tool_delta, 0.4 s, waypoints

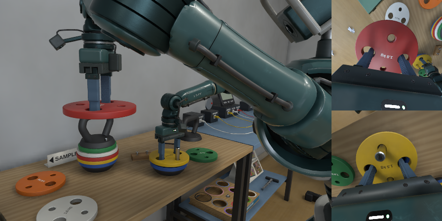R 23 353 877, 0 100 0, -75 0 -66, 65. L -142 100 533, 0 100 1, 5 -1 100, 68. Base. Camera 412, 1 20 98, 100 -3 0

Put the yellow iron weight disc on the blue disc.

R502499503500500499490 L498499494500500500490 B500500500
